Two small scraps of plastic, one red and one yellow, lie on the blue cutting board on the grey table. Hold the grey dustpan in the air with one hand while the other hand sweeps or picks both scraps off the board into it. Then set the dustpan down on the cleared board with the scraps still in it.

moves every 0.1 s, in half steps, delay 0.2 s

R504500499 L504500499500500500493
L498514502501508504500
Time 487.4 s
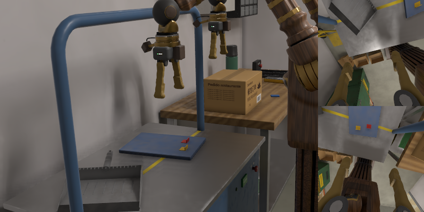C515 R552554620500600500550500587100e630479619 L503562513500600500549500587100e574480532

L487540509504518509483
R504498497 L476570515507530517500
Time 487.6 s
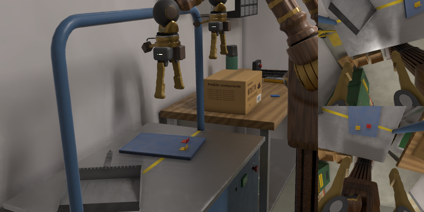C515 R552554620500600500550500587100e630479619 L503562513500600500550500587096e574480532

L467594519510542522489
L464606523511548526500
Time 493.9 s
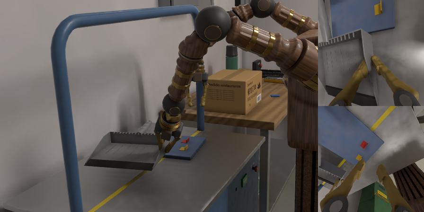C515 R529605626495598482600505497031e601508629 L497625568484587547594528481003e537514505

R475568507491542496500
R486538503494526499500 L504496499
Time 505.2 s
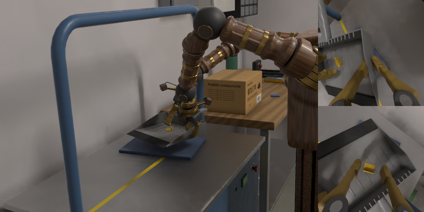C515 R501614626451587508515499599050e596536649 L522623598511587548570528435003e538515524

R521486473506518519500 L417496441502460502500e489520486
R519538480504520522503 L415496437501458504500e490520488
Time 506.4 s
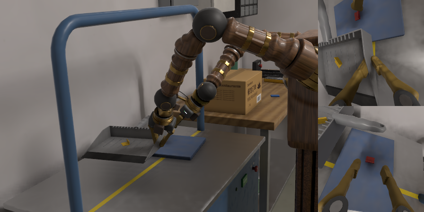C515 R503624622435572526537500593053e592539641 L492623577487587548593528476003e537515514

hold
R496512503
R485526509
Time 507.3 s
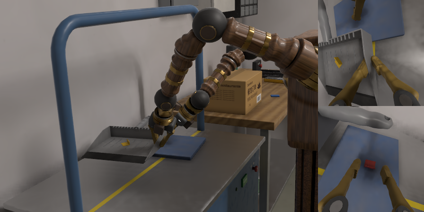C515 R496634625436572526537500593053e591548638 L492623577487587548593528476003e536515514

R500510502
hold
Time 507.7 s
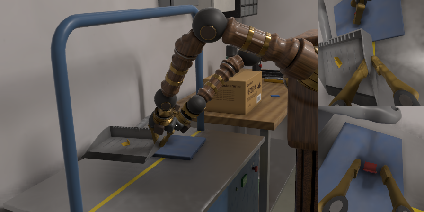C515 R494638626436572526537500593053e590554635 L492623577487587548593528476003e536515514

hold
hold
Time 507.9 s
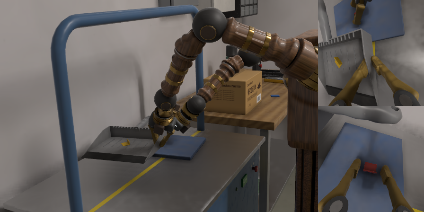C515 R494638626436572526537500593053e590555635 L492623577487587548593528476003e536515514

hold
hold
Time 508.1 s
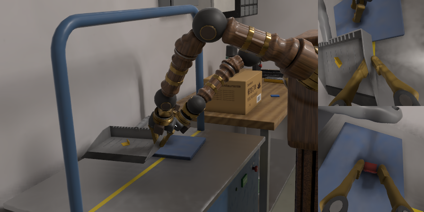C515 R494638626436572526537500593033e590555635 L492623577487587548593528476003e536516514

hold
R510470498499498496500e501514504
R510440498499494494500
R508408498498492490500
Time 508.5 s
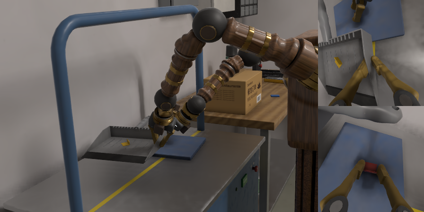C515 R494638626436572526537500593033e590555635 L492623577487587548593528476003e536516514

R510390498498488488500 L506496501501500504500
R509378494497486486500 L522496510501508504500
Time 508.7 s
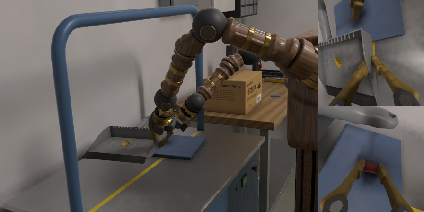C515 R494634626437573525536500593033e590552637 L492623577487587548593528476003e536515514

R508376490497486484500e509460515 L541496525501518504500
R507388470495484483500e502482500 L565496540500530502500
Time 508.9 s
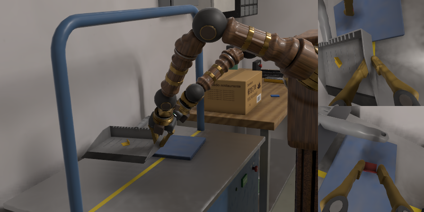C515 R494625626438575523533499594033e591545639 L492623577486587548593528476003e536515514

R505412452494482481500 L581496552500536502500
R503474442494480479500 L588496556500540502500
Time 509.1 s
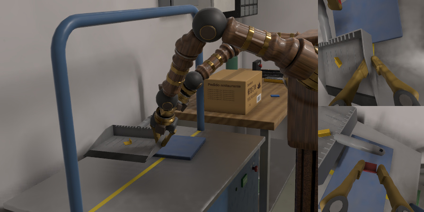C515 R494612625442579519528498596033e593536642 L496623580489587549591529470003e537515516

R504536444494480481500 L593496558500542502500
R507584462495482483500 L591496558500542502500
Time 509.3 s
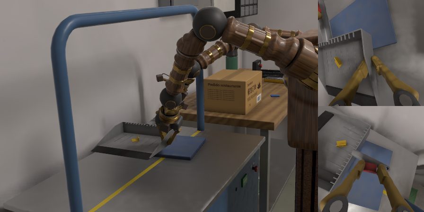C515 R494607622444582515525499597033e593535641 L501623583493587549588528462003e537515517

R510594480496486489500 L590498556500540500500
R511574492499492494500 L577496548502534502500
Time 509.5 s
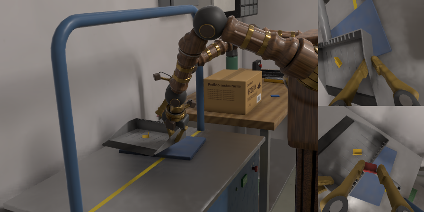C515 R493608617449585510519499598033e592538638 L509623589499587549583528452003e537514520

R511546496500496498517 L562496537502526502500
L539496521502516502500
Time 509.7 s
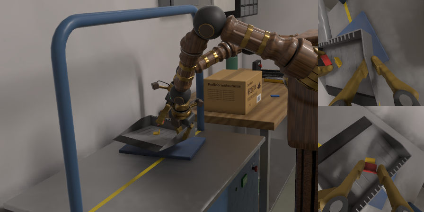C515 R493616615453588507514500599033e590544636 L516623594505587549576528442003e538514523

R510504498
hold
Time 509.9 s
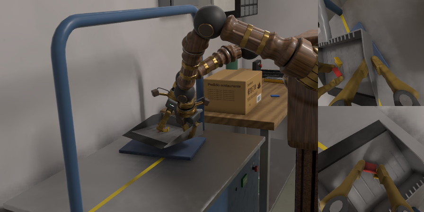C515 R493622615454588506512500599036e590548634 L522623597510587548571528435003e538514526

hold
hold
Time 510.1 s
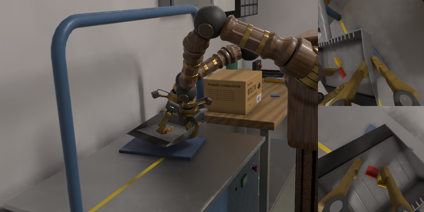C515 R493623615454588506512500599050e590549634 L524623599511587548569528433003e539514527

R522468496e501510506 L501502506502490502500
R536442499e507480527 L501506516502480502500
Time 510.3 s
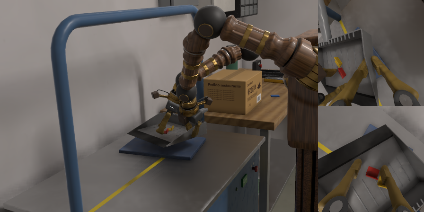C515 R493623615454588506512500599050e590549634 L524623599511587548569528433003e538514527

R563422512 L503510526502470502500
R589424528 L504512532502464502500
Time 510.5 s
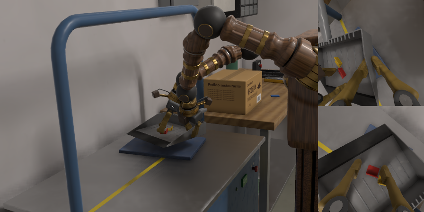C515 R494621615454588506512500599050e590548635 L524624599510587548570528435003e538514527

R608444544 L502514532502460502500
R617468559e560450599 L502514532502458502500
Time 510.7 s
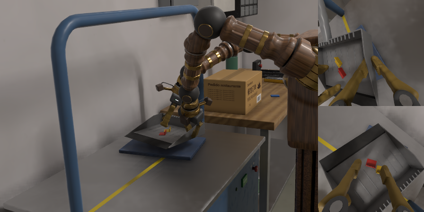C515 R501613617453588506512500599050e594537644 L524625603504587549578528444003e539515531

R623488568e564468598 L502514530502458502500
R624496572e569478595 L503516528502458502500
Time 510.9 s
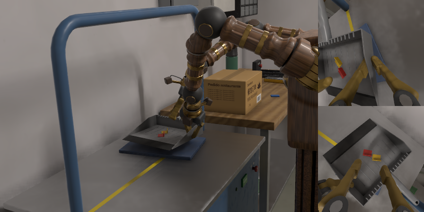C515 R511609621453588506512500599050e599529653 L524627606498587549584528454003e540515535

R624502574e572486588 L503528528502466502500
R623508576e575494583 L503540526500476502500
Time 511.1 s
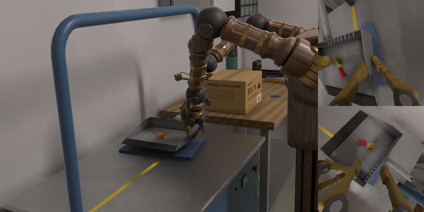C515 R521609628453588506512500599050e606525661 L524628608492587549590528466003e541516540

R617520579e574506579 L503540518500486502500
R609530581e573518574 L503532507
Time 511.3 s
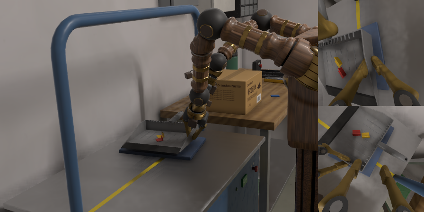C515 R529609632453588506512500599050e610524665 L524631610488587548592528472003e542517542

R591534570
R568530556 L502506498500500502526
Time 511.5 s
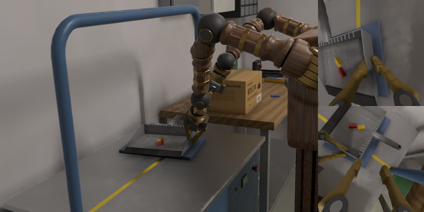C515 R540611641453588505512500599050e621523676 L524635612486587547593528476003e542521546

R541520533
hold
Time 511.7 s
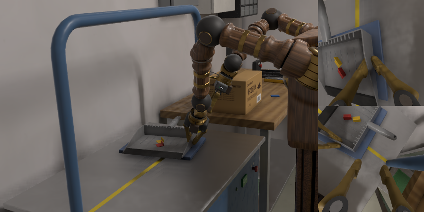C515 R545613646453588505512500599050e624524679 L524636612486587548593528476003e541522546

R511504502
hold
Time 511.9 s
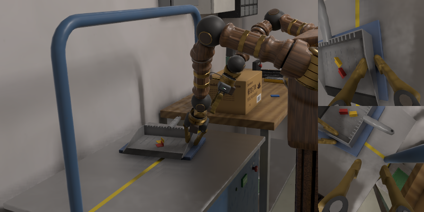C515 R548615649453588505512500599050e628525682 L524636612486587548593528476032e541522546

hold
L504500497
hold
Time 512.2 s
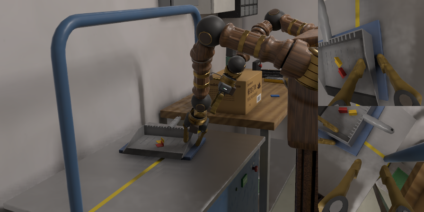C515 R549615649453588506512500599050e629525682 L524636612486587548593528476032e541522546

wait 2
L506480489
L508460478
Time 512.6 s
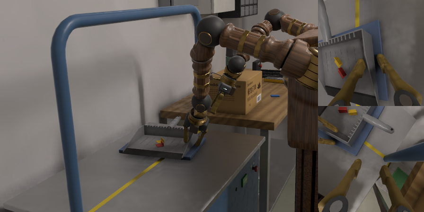C515 R549615649453588506512500599050e629525682 L524636612486587548593528476032e541522546

L514436467
L520424457
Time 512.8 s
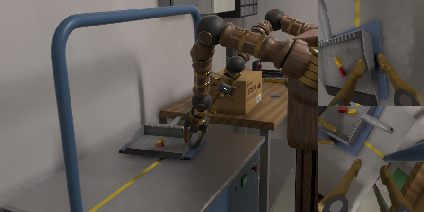C515 R549615649453588506512500599050e629525682 L524635612486587548593528476032e541522546

L529418450
L538420444
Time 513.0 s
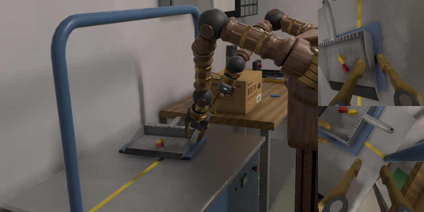C515 R549615649453588506512500599050e629525682 L525627608486587548593529476032e543513541

L547422438
L553428437
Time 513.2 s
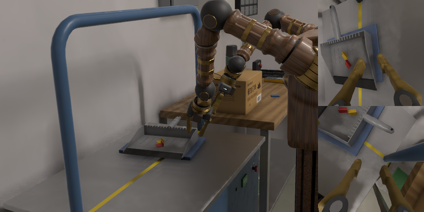C515 R549615649453588506512500599050e629525682 L527622604486587548593529476032e545510539

L550442442
L542456453
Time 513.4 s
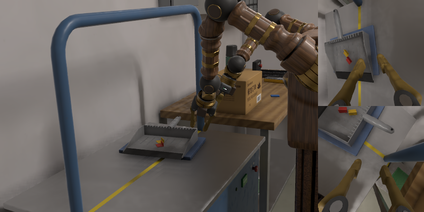C515 R549615649453588506512500599050e629525682 L531615599485587548593529476032e547503534

L527474470
hold
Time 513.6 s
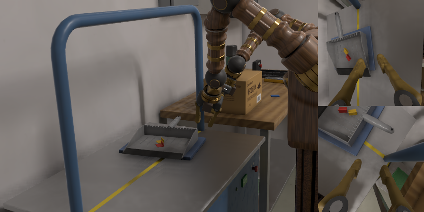C515 R549615649453588506512500599050e628525682 L535610594485587548593529476032e551497529

hold
hold
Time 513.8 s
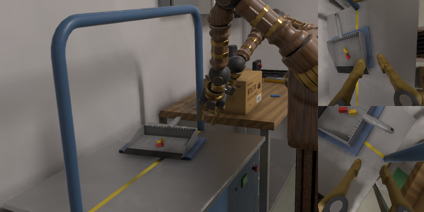C515 R549615649453588506512500599050e628525682 L537608592486587548593529476032e553494526

hold
hold
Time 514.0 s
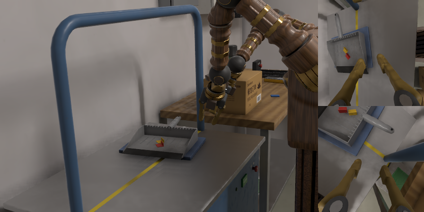C515 R549615649453588506512500599050e628525682 L537608592486587548593528476032e553494526

hold
hold
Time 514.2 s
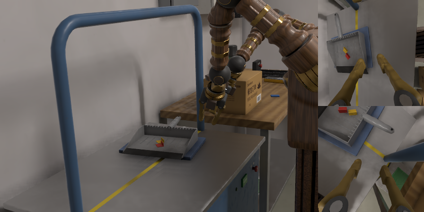C515 R549615649453588506512500599050e629525682 L537608592486587548593528476032e553494526

hold
hold
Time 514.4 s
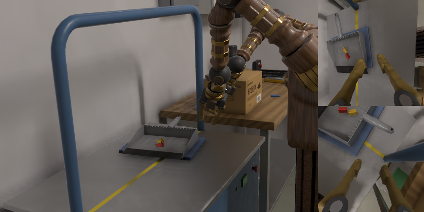C515 R549615649453588506512500599050e629525682 L537608592486587548593528476032e553494526

hold
hold
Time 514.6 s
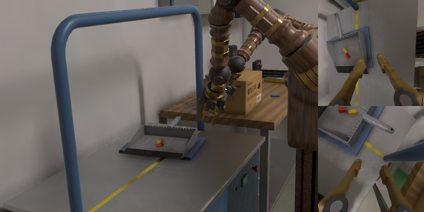C515 R549615649453588506512500599050e629525682 L537608592486587548593528476032e553494526

done
